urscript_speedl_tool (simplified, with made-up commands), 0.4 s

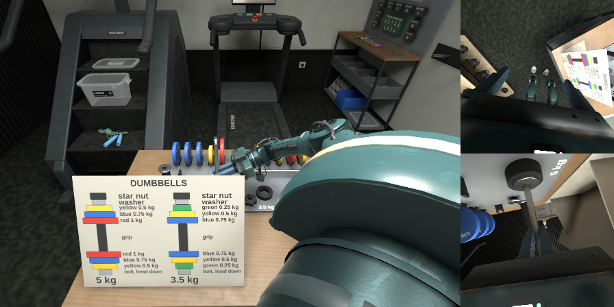R -45 540 557, -92 34 -21, 22 0 -98, 11. L -508 159 120, 0 100 0, 66 0 75, 110. Base. Head -49 39. Camera 656, 0 63 78, 100 0 0

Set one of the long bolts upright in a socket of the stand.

right: speedl(in_tool([0.002, 0.000, 0.001, 0.00, 0.00, 0.00]), a=5)
right: rq_move(180)
left: speedl(in_tool([0.000, 0.000, 0.000, 0.00, 0.00, 0.00]), a=5)
left: rq_move(0)
set_base([0.000, 0.000, 0.000])
set_head([0.00, 0.00])
